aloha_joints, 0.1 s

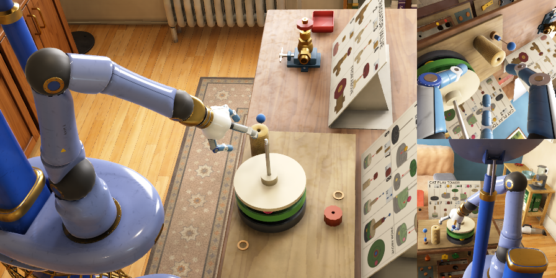R joints 18 6 58 136 41 7 -54, 367 304 194, 37 49 -79, 48 63 61, 77, tips 0 -47 146, 40 24 147, -40 24 147. Torso joints 529. Base. Camera 796 -711 1311, -32 62 -71, 93 33 -13
[0.313, 0.103, 1.007, 2.365, 0.710, 0.119, -0.936, 0.54, 0.000, -0.047, 0.146, 0.040, 0.024, 0.147, -0.040, 0.024, 0.147, 0.529, 0.000, 0.000, 0.000]

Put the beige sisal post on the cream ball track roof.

[0.189, 0.263, 0.953, 2.336, 0.719, -0.005, -1.031, 0.55, 0.000, -0.047, 0.146, 0.041, 0.024, 0.147, -0.041, 0.024, 0.147, 0.529, 0.000, 0.000, 0.000]
